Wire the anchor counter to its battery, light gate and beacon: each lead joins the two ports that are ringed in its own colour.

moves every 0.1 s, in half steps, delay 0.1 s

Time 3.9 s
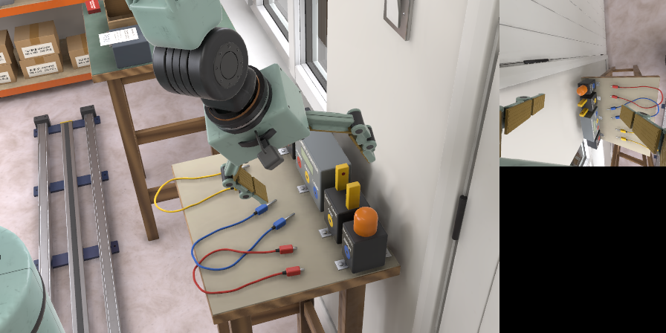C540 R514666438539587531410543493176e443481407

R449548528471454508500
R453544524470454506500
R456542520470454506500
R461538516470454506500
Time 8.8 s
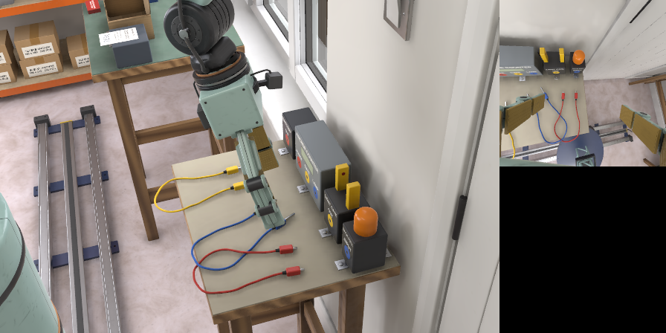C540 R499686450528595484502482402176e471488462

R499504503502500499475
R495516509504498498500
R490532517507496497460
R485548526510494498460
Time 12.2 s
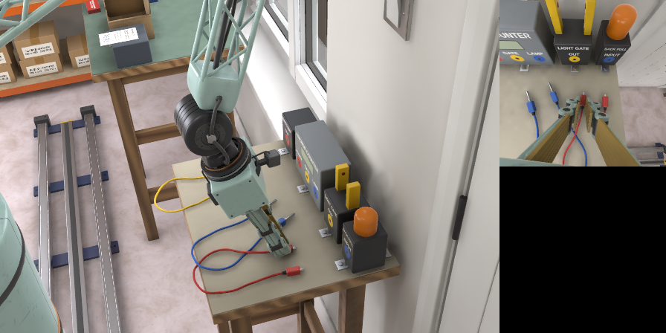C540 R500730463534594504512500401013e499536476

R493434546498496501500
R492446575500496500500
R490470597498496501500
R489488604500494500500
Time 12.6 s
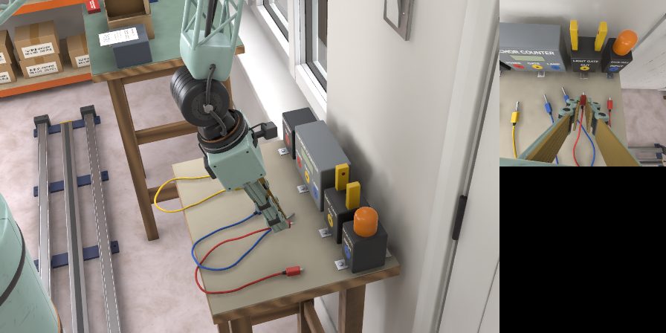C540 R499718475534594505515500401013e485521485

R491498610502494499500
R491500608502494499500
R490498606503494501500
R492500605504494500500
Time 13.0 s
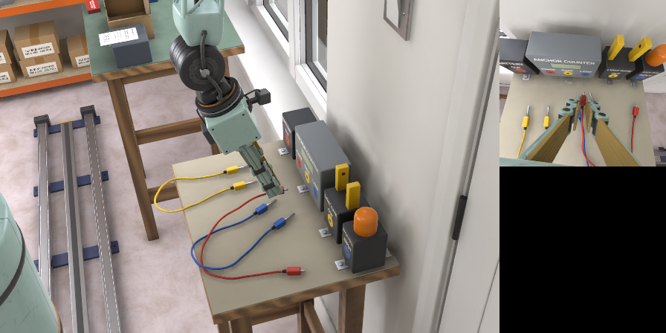C540 R497717498534594505519499402013e471520500

R491500608504494500500
R491500608502494499500
R490500606502494499500
R491502603503494501500
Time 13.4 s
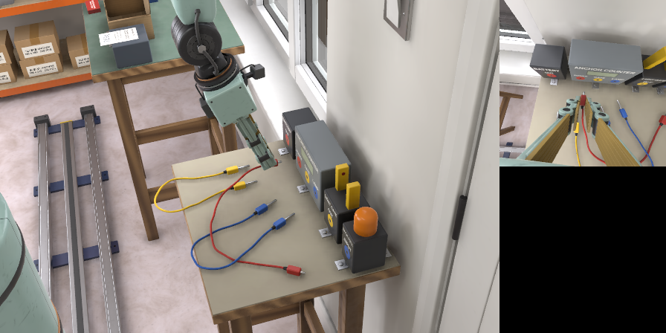C540 R494717522534594506522499402013e459520511

R495510593504494500500
R502520577504494500500
R507524549
R511524521
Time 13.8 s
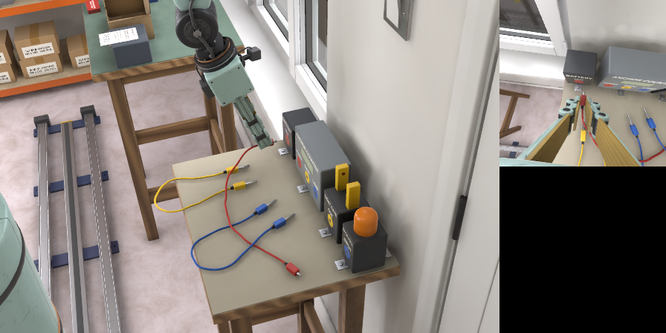C540 R493720540533594508526499403013e454525518

R509516505502498499500
R505506502
hold
hold
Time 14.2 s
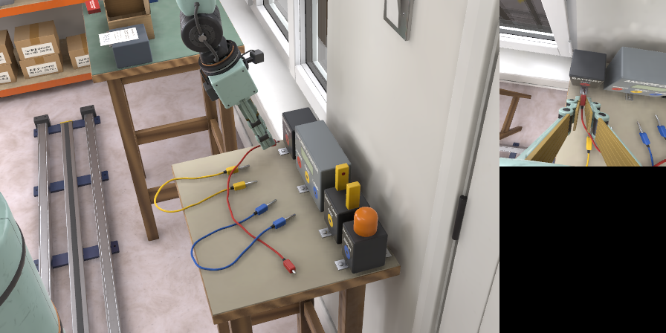C540 R494723542533594509527500404013e455528518

hold
R509502501
R517502504
R522502506
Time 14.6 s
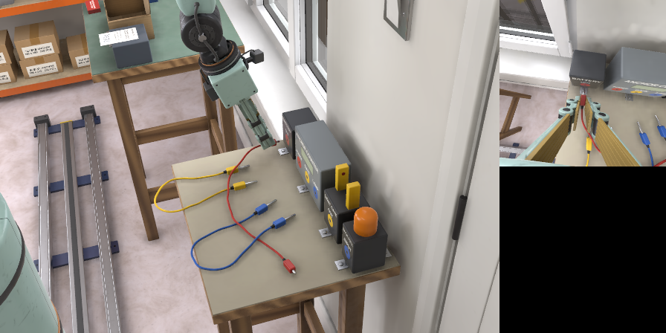C540 R496724542533594509527500404013e456528518

R522500506
R523500508
R520500507
R519500505
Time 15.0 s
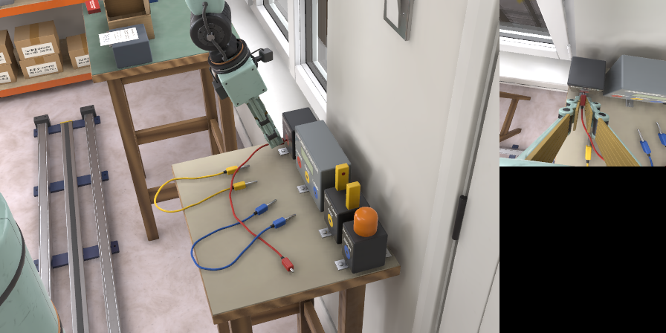C540 R500724543532594509526500404013e458529517

R522500506
R518500506
hold
R505500502
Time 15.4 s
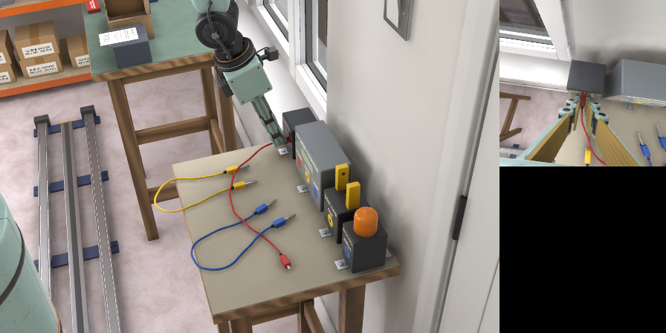C540 R502724544531595508526500404013e459529516

R498500501
R498500501501500497500
hold
hold
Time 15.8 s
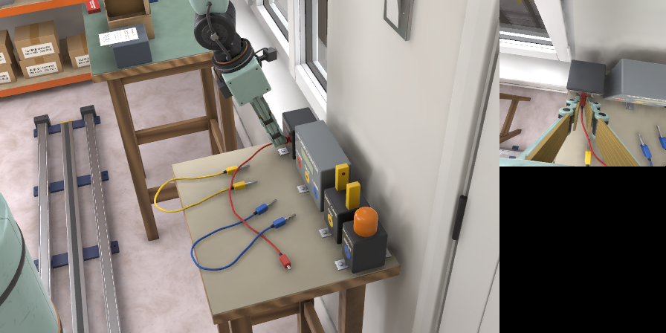C540 R502724544533594509526500404013e459529516

R499500498500500500523
R500500500
hold
hold
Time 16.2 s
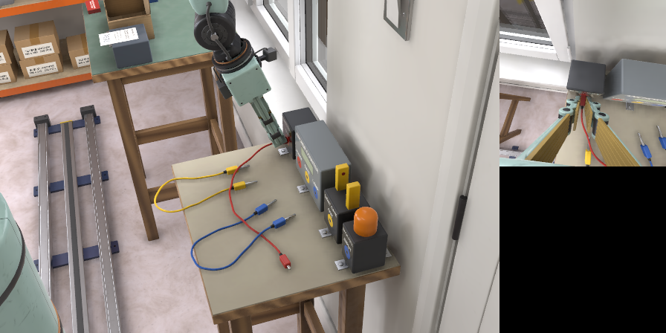C540 R502724544533594509526500404022e459529516

hold
hold
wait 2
R497496499
R490476496
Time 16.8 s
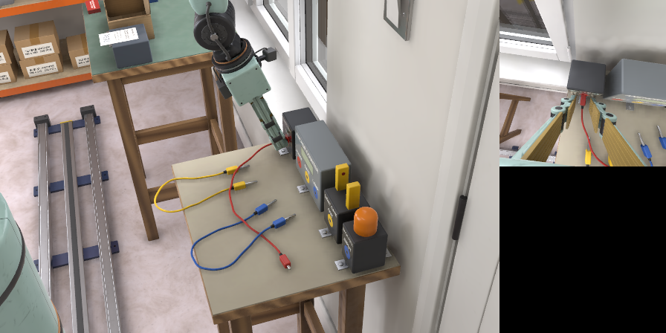C540 R501723544533594509526500404036e459529516

R478456488
R460456467
R445472445499500503500
R436488429498498505500
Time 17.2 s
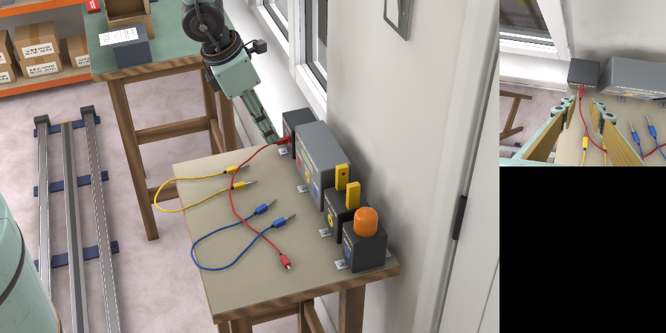C540 R494715537533594510527501404036e455519513

R433496422
R433502422498498505500
R434504425496498506500
R445510430
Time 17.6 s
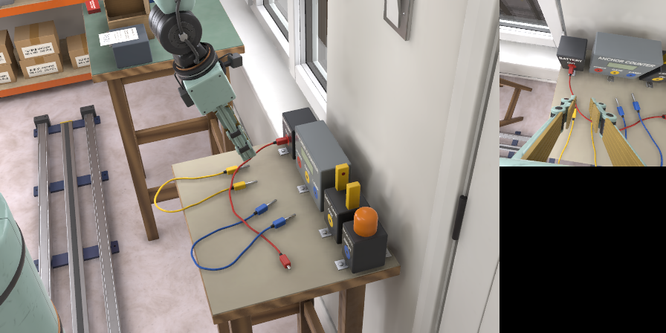C540 R479715521530595510528501404036e454517512

R457520444495498504500
R475526465
R491524482
R497516493
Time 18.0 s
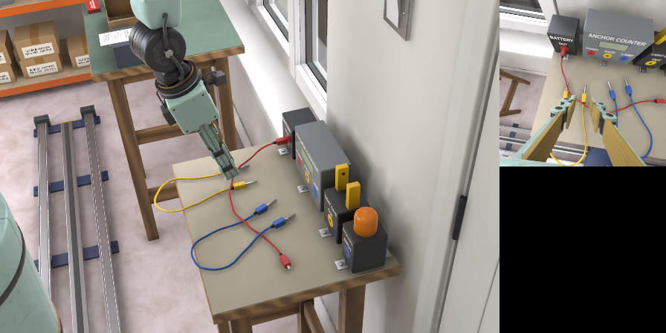C540 R473719512529595509529500404036e456521514

R501508497
hold
hold
R500500500
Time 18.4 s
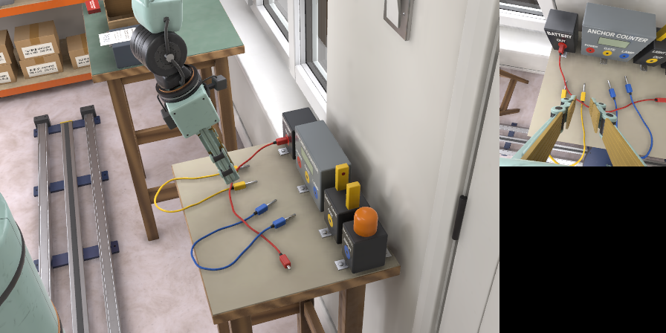C540 R473720512528596508529500404036e456522514

hold
hold
R522506506500500500486
R541516511
R539530510
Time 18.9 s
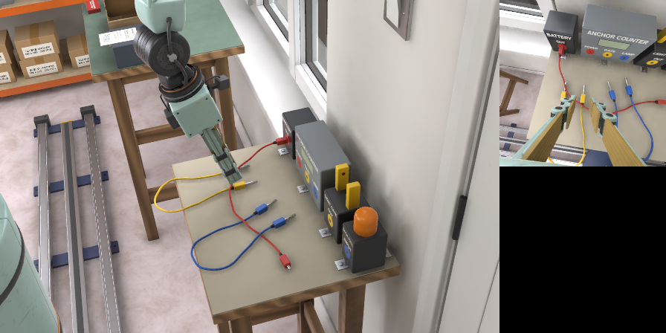C540 R477722513528596508529500404028e459523513

R520538507
R506538504
R497532499
R482518494
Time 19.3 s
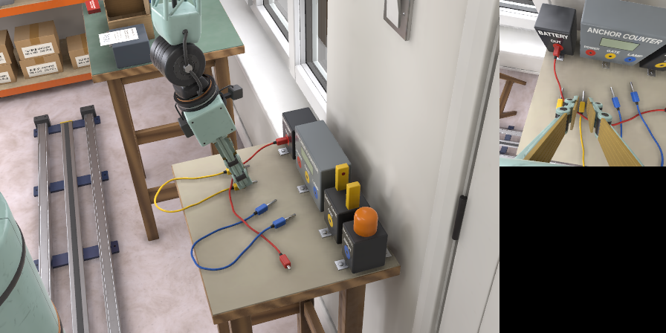C540 R480730514528596508529500404022e462531515

R475508493
R481502495
R490502496
hold
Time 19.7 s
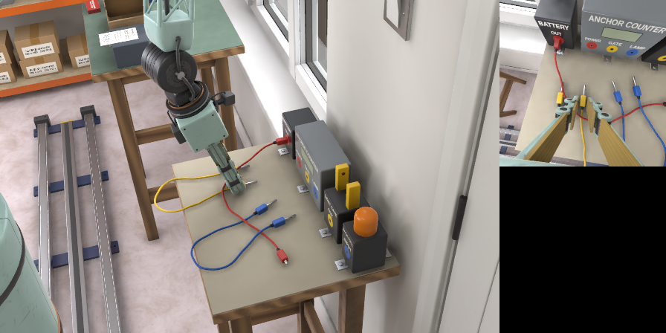C540 R476731513528596508529500404022e461533517

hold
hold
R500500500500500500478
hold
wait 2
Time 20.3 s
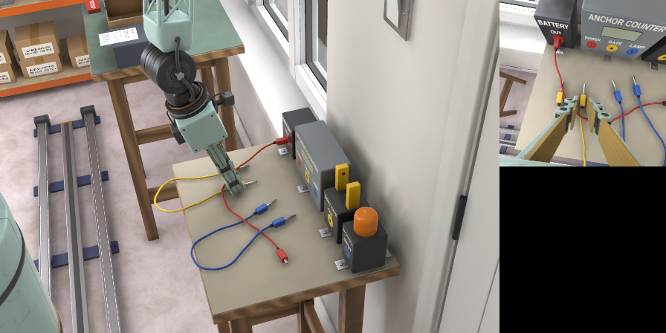C540 R476731513528596508529500404016e461533517

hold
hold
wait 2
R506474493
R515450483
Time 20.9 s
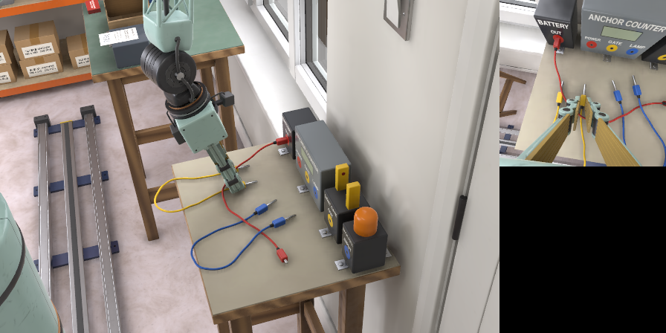C540 R476729512529595508529500404013e461531516

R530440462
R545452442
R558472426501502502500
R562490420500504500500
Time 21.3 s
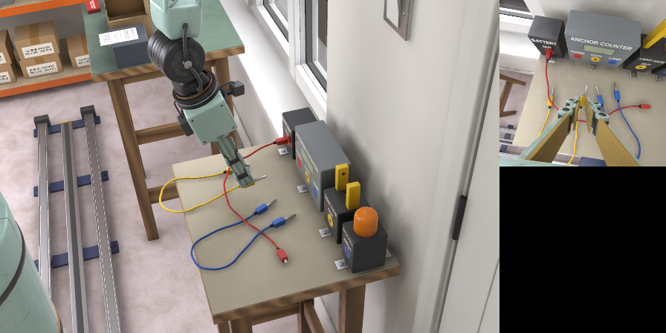C540 R485719501528596509529501404008e470520501

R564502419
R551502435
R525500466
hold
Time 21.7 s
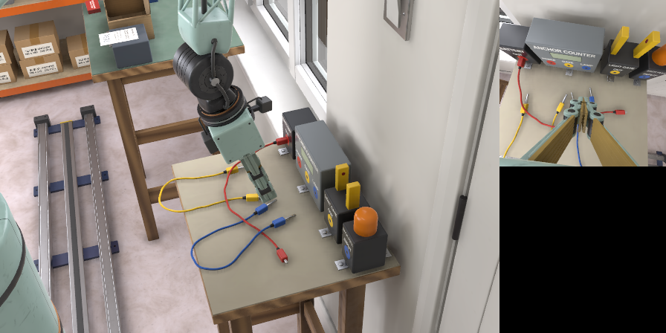C540 R496719487527596509528501404000e482520487

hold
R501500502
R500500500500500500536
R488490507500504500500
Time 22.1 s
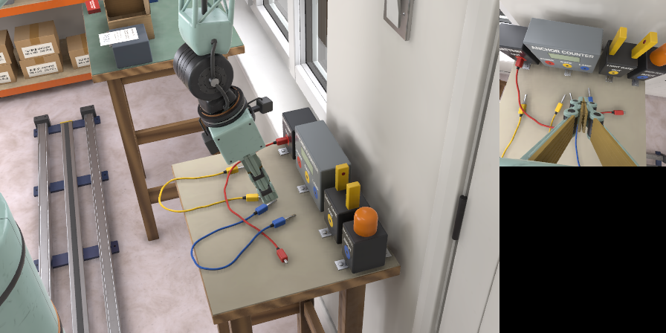C540 R495719488528596509528501404000e481521488

R473478518500512500500
R456478535500522500500
R446492548498530501500
R447506554497532499500
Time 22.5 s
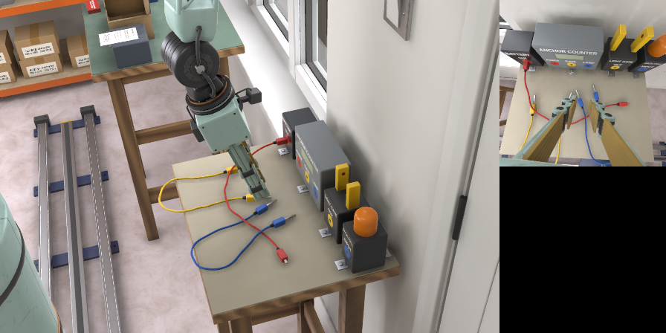C540 R487715495529596505513501401036e470517498

R452514552497528499500
R468522537498518501500
R486524523501510502500
R498518510
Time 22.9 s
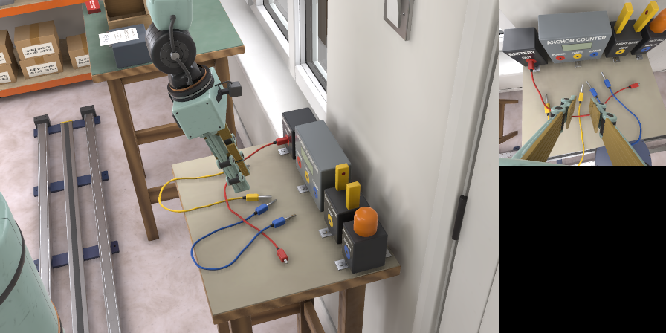C540 R480719503530596499498499400036e460521510

R501510502
hold
hold
R501500502500500500500
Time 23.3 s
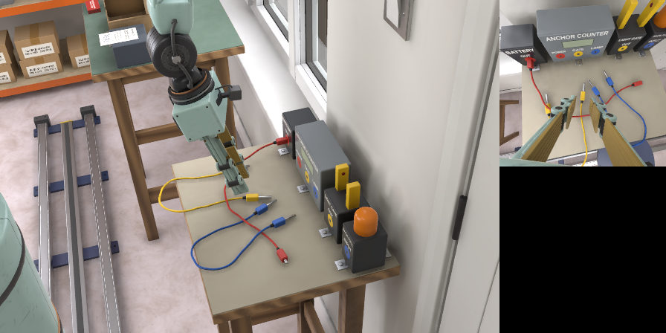C540 R480721503529596499498500400036e461522510

hold
R500500500
hold
R500500500500500500489
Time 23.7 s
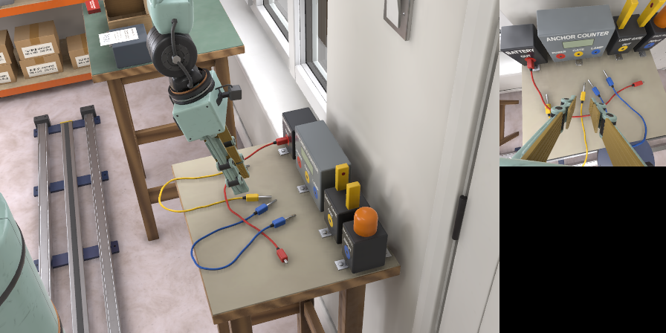C540 R480721503529596499497500400036e461522511

R506516500
R513538501500500500488
R515546500
R513540499
